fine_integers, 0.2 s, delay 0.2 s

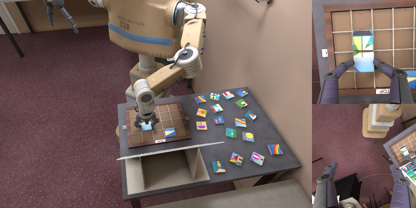R 352 -210 434, 0 0 -100, 0 100 0, 126, tips 0 -74 146, 0 74 147. L 409 226 34, -19 -15 -97, -61 79 0, 45, tips 0 31 145, 0 -31 146. Base. Camera 893 550 860, -58 -32 -75, -47 88 -1
35157,-20993,43423,-5,-31405,-11,12610,0,-7438,14612,0,7363,14674,40859,22623,3384,9305,-27535,1163,4522,0,3088,14547,0,-3095,14612,0,0,0

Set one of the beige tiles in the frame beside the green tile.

35151,-21009,43425,-7,-31415,-19,12610,0,-7436,14613,0,7360,14675,40941,22673,2733,9299,-27550,1168,3049,0,2010,14263,0,-1437,14212,-8,24,-3
